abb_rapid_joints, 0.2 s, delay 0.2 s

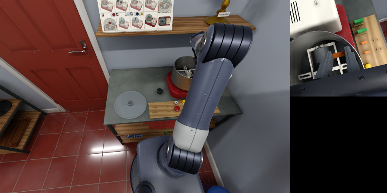R joints 21 40 70 -33 63 -96, 540 -299 277, -1 -51 -86, -100 2 0, 27. Torso joints 539. Base. Camera 13 145 773, 57 -6 -82, -11 -99 0
MoveAbsJ [21.1,39.7,70.2,-32.6,62.7,-96.3], vmax, fine, tool0;
g_MoveTo 26.9;
Set_torso [538.6];
Set_base [0.0,0.0,0.0];

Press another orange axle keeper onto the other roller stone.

MoveAbsJ [18.6,47.7,61.3,-33.0,64.2,-94.6], vmax, fine, tool0;
g_MoveTo 15.9;
